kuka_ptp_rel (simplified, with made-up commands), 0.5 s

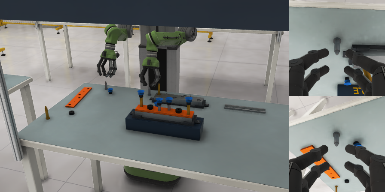R joints -9 -46 43 111 137 108 78, 374 -190 95, 35 -9 -93, 26 96 0, 31, tips 18 -23 147, 18 23 147, -18 23 147, -18 -23 146. L joints -27 -47 57 91 140 98 87, 395 87 72, 37 0 -93, 0 100 0, 30, tips 18 23 147, 18 -23 147, -18 -22 147, -18 22 146. Torso joints 819. Base. Camera 1881 585 726, -85 -30 -42, -32 95 -3

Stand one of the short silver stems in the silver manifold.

R: PTP_REL {A1 -0.02, A2 -0.05, A3 -0.02, A4 0.06, A5 0.00, A6 -0.03, A7 0.04}
R: GRIP(30.8)
L: PTP_REL {A1 0.82, A2 3.40, A3 -3.03, A4 -3.31, A5 1.88, A6 -4.02, A7 1.38}
L: GRIP(30.1)
